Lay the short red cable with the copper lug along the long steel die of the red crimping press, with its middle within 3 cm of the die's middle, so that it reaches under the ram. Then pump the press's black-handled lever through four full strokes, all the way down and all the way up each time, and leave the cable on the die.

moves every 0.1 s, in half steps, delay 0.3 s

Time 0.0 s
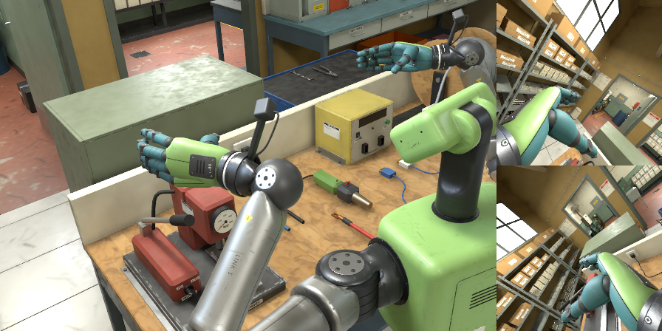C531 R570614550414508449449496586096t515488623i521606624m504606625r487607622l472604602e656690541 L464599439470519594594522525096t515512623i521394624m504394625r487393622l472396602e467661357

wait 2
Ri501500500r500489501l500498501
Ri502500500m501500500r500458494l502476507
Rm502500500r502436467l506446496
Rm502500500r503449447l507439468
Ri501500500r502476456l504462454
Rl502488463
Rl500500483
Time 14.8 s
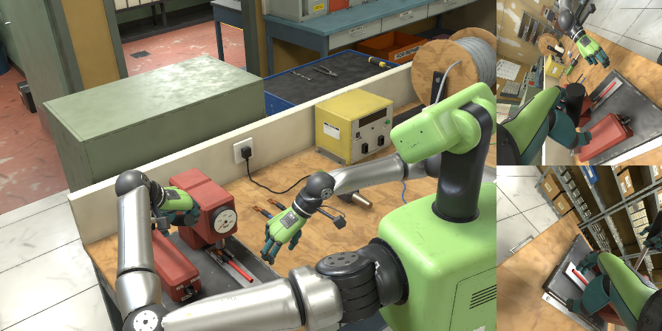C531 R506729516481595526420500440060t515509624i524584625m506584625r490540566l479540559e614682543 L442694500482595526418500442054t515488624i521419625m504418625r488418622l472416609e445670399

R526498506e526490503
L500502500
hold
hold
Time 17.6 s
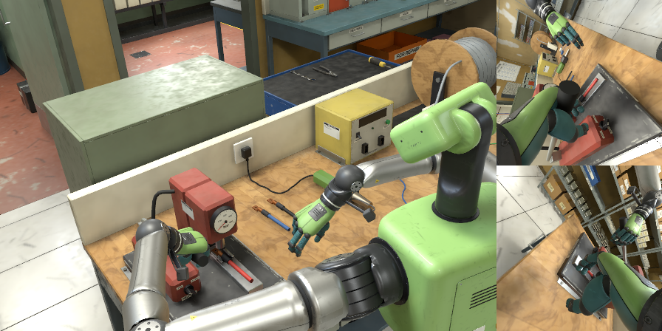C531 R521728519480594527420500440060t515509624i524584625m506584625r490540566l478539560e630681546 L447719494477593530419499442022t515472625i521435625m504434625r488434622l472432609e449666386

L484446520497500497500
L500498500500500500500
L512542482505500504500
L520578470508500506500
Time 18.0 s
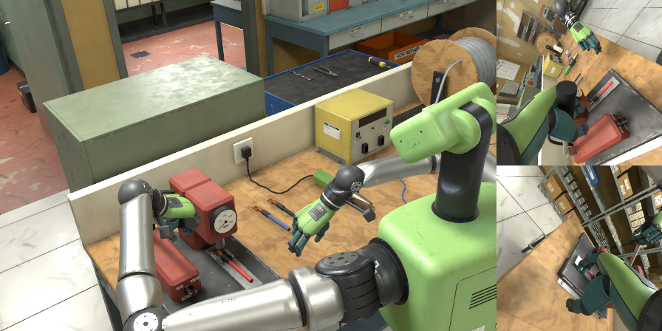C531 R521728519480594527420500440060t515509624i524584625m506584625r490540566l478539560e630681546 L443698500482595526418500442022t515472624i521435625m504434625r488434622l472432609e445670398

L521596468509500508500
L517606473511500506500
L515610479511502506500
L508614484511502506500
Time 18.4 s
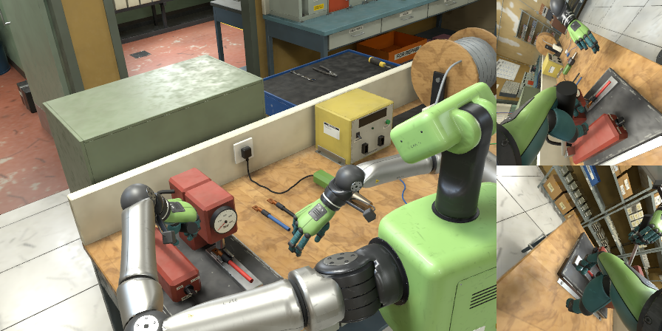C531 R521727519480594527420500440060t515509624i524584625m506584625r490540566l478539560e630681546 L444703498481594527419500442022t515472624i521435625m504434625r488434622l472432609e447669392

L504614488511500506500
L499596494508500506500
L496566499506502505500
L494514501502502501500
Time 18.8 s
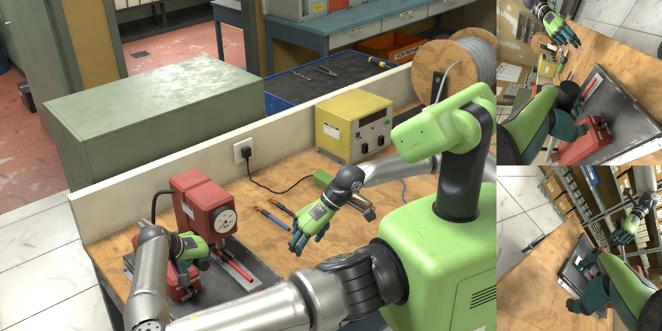C531 R521727519480594527420500440060t515509624i524584625m506584625r490540566l478539560e630681546 L447722493477592532418500442022t515472624i521435625m504434625r488434622l472432609e449665384

L494460501497500497500
L493424505495500496500
L491406508495502493500
L486398514494502492500
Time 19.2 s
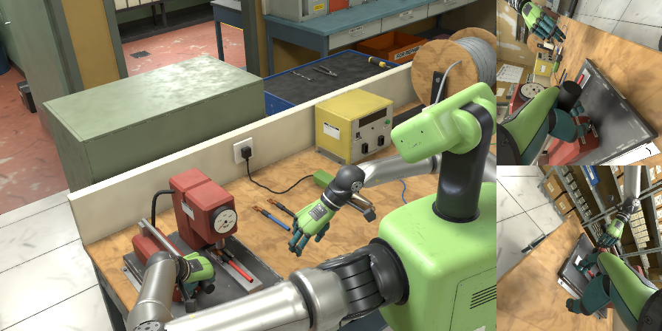C531 R521727519480594527420500440060t515509624i524584625m506584625r490540566l478539560e630681546 L448736492474590535419499442022t515472624i521435625m504434625r488434622l472432609e449666385

L484398520492502494500
L478400526494502495500
L478404531495502493500
L480420528497500495500e486512558
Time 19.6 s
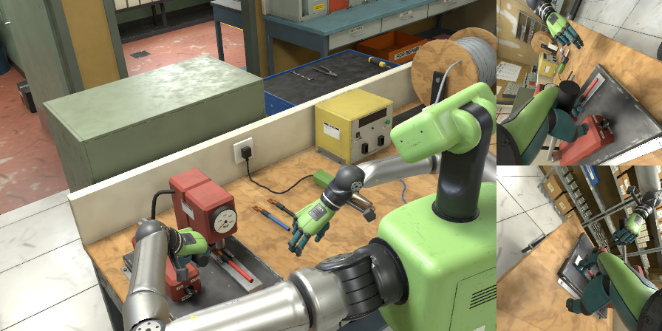C531 R521728519480594527420500440060t515509624i524584625m506584625r490540566l478539560e630681546 L446716494478593530419500442022t515472624i521435625m504434625r488434622l472432609e449666386

L484448520497500497500
L499494502502500501500
L512544482505500504500
L520576470508500506500
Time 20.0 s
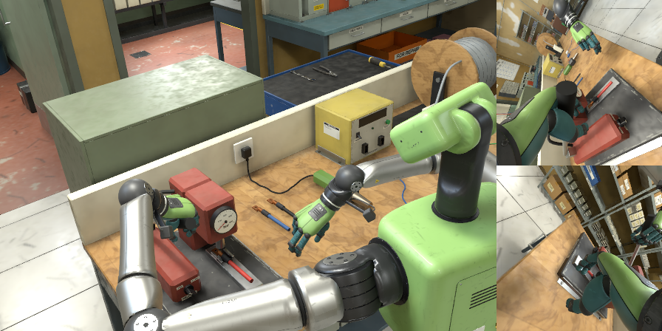C531 R521728519480594527420500440060t515509624i524584625m506584625r490540566l478539560e630681546 L442697500482595525418500442022t515472624i521435625m504434625r488434622l472432609e445671398

L521596468509500505500
L519606474511500506500
L515610479511502506500
L508612484511502506500
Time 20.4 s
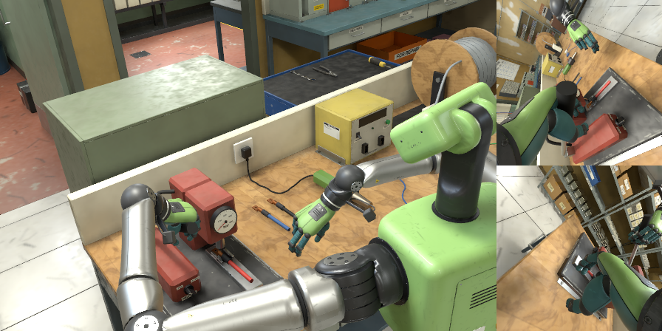C531 R521727519480594527420500440060t515509624i524584625m506584625r490540566l478539560e630681546 L444703498480594527419499442022t515472624i521435625m504434625r488434622l472432609e447669392

L503612490509500508500
L499598494508500506500
L496568499507502504500
L494512501503502500500
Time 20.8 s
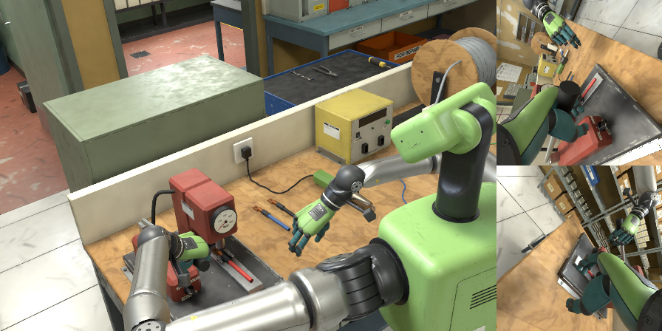C531 R522727519480594527420500440060t515509624i524584625m506584625r490540566l478539560e630681546 L448725493477592533418500442022t515472624i521435625m504434625r488434622l472432609e449665384

L494460501497500497500
L492424504495500496500
L490404510494502495500
L487398515494502492500
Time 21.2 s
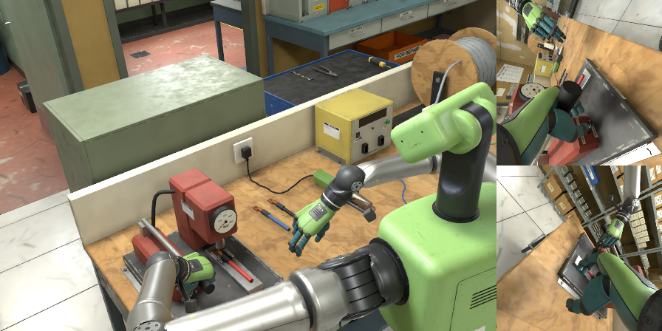C531 R522727519480594527420500440060t515509624i524584625m506584625r490540566l478539560e630681546 L448736492475590536418500442022t515472624i521435625m504434625r488434622l472432609e449666385

L484398520494502492500
L478398526494502495500
L476402529494502495500
L479420529497500495500
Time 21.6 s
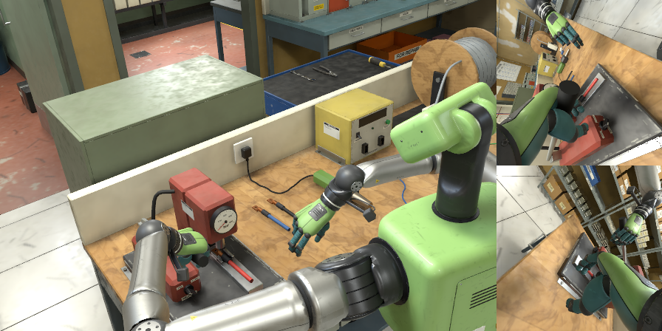C531 R521728519480594527420500440060t515509624i524584625m506584625r490540566l478539560e630681546 L447719494477592531419499442022t515472624i521435625m504434625r488434622l472432609e449666386

L485448521498500496500e491504542
L499496502502500501500
L512540482505500504500
L520578470508500506500
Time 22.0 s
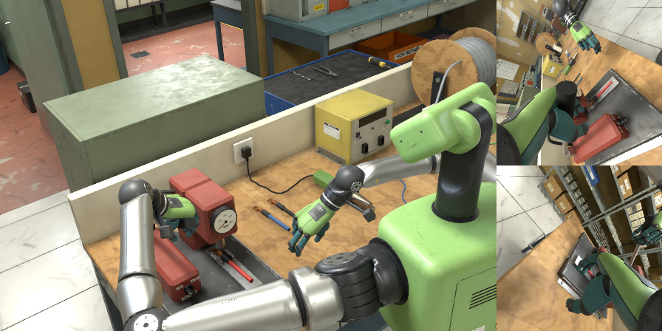C531 R521728519480594527420500440060t515509624i524584625m506584625r490540566l478539560e630681546 L442697500482595525419500442022t515472624i521435625m504434625r488434622l472432609e445671398

L521594468511502506500
L518604471511502506500
L513610477511500506500
L509614486511500506500
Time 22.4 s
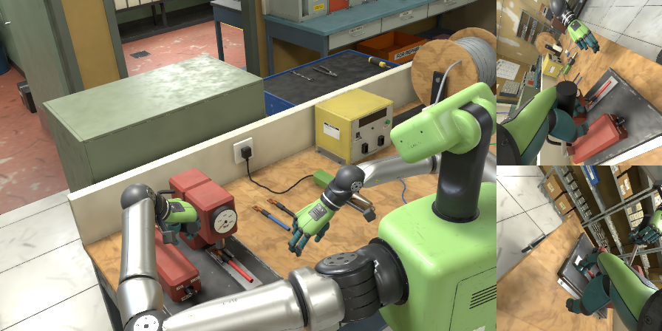C531 R521727519480594527420500440060t515509624i524584625m506584625r490540566l478539560e630681546 L443701499481595526419500442022t515472624i521435625m504434625r488434622l472432609e447669392

L505612491509500508500
L499596494508500506500
L497572497507502504500
L496544499
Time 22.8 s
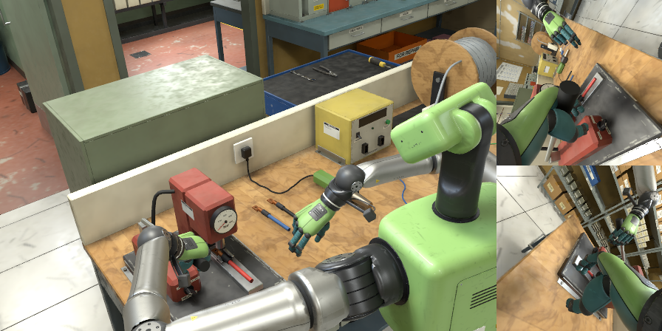C531 R522727519480594527420500440060t515509624i524584625m506584625r490540566l478539560e630681546 L447725493476591533419500442022t515472624i521435625m504434625r488434622l472432609e449665384

L494522501
hold
hold
L494496501502502501500t500506500i500494500m500494500r500494500l500494500
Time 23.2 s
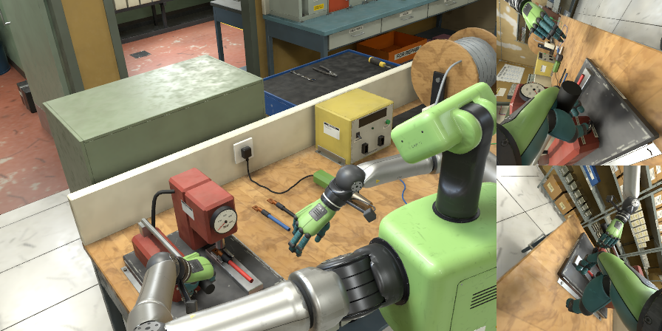C531 R522727519480594527420500440060t515509624i524584625m506584625r490540566l478539560e630681546 L448737492474589536419500442022t515472624i521435625m504434625r488434622l472432609e449666385

L494468501498502499500t500511500i500489500m500489500r500489500l500488500
L493434505498502496500t500516500i500484500m500484500r500485500l500485500
L491412508497502495500t500518500i500483500m500483500r500484500l500483500
L488404511495502493500t500516500i500485500m500485500r500485500l500487499
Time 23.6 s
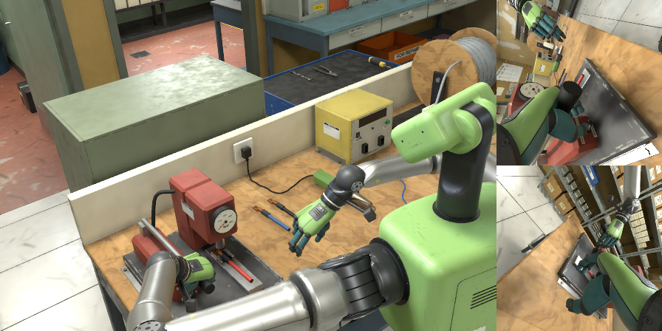C531 R522727519480594527420500440060t515509624i524584625m506584625r490540566l478539560e630681546 L448737492474590535419499442024t515473625i521434625m504433625r488433622l472431609e449666385

L486404514495502493500i500490500
L482406522497502495500l501497499
L478408526495502496500r500498500
L480416528495500496500
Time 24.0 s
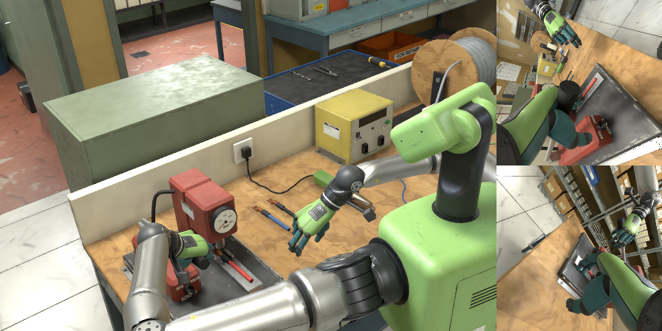C531 R521728519480594527420500440060t515509624i524584625m506584625r490540566l478539560e630681546 L447719494478593530419499442064t515492625i521414625m504413625r488414622l472410609e449666385

L481422526498500496500
L486418517503502500500e491500539
L495410506507500504500
L508402491511500506500
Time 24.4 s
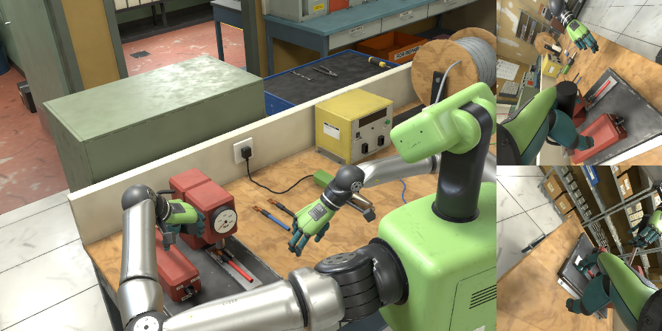C531 R521728519480594527420500440060t515509624i524584625m506584625r490540566l478539560e630681546 L443701498481595526418499442073t515497625i521409625m504409625r487409622l473408608e446670395

L517404476509500508500
L530414457506500505500
L541426440
L547442433
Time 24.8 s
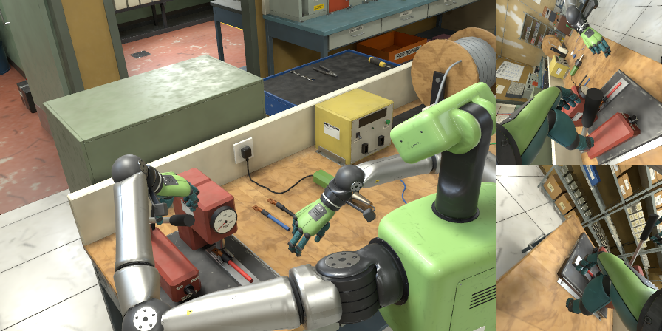C531 R521728519480594527420500440060t515509624i524584625m506584625r490540566l478539560e630681546 L442680501480593529418500442073t515497625i521409625m504409625r487409622l473407608e445669401

L547456433
L540472442
L530484457
L515494479
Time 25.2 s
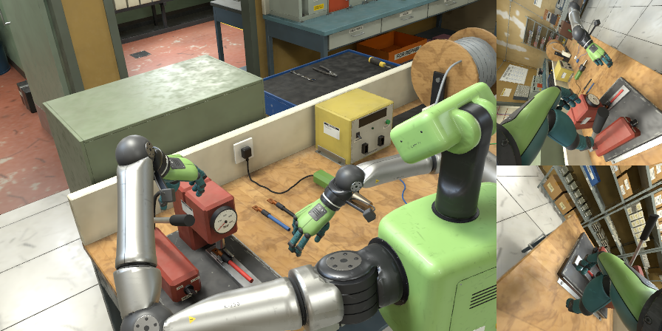C531 R521728519480594527420500440060t515509624i524584625m506584625r490540566l478539560e630681546 L450664489477592532418500442073t515497625i521409625m504409625r487409622l473407608e446666395

L505498494
hold
hold
hold
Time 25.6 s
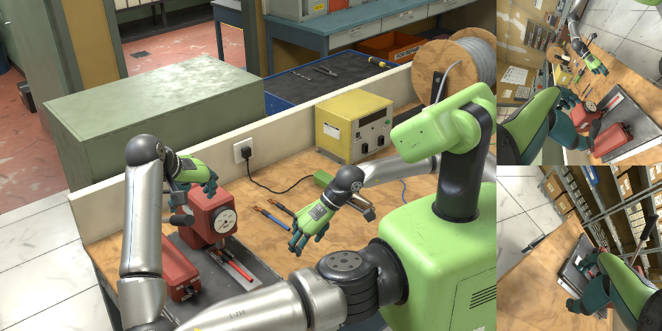C531 R521727519480594527420500440060t515509624i524584625m506584625r490540566l478539560e630681546 L456659480477592532418500442073t515497625i521409625m504409625r487409622l473407608e448664387

hold
hold
hold
hold
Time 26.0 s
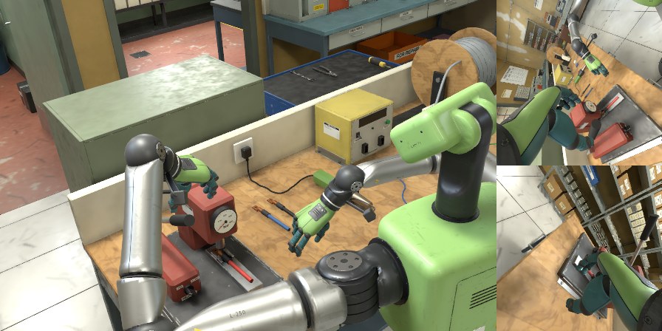C531 R521728519480594527420500440060t515509624i524584625m506584625r490540566l478539560e630681546 L457659480478592532418500442073t515497625i521409625m504409625r487409622l473407608e448664387

hold
hold
hold
hold
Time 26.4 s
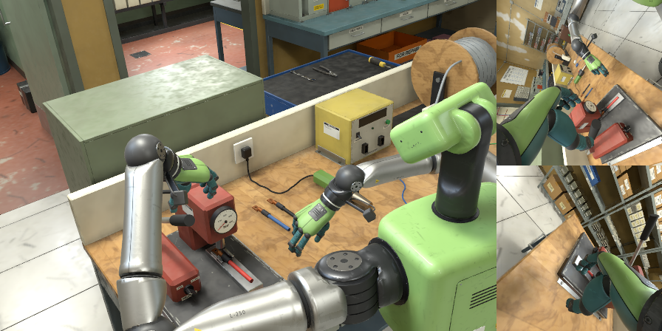C531 R521728519480594527420500440060t515509624i524584625m506584625r490540566l478539560e630681546 L457659480478592532418500442073t515497625i521409625m504409625r487409622l473407608e448664387

done
